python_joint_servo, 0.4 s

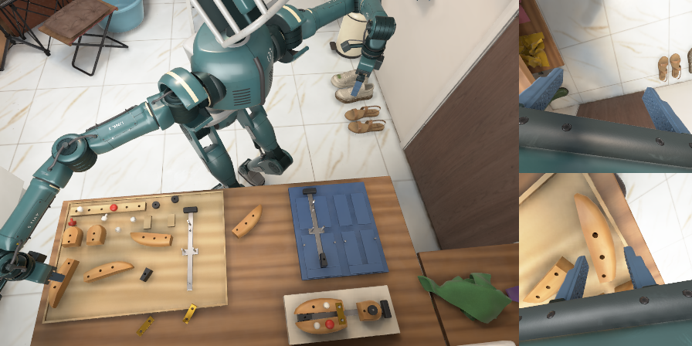R joints 92 105 -100 42 -84 84 -6, 101 -810 833, 0 0 -100, -85 -53 0, 50. L joints 107 80 -84 127 -73 106 -107, 317 321 981, -1 0 -100, -39 92 0, 110. Torso joints 301. Base. Camera 618 -482 1756, -32 34 -89, 70 71 2
right.servo_j([1.608, 1.840, -1.750, 0.732, -1.474, 1.467, -0.104])
right.gripper.move(0.050)
left.servo_j([1.871, 1.392, -1.468, 2.224, -1.270, 1.853, -1.862])
left.gripper.move(0.110)
torso.move(0.301)
base.move(0.000, 0.000, 0.000)

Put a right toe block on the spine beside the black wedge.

right.servo_j([1.609, 1.835, -1.777, 0.737, -1.463, 1.450, -0.094])
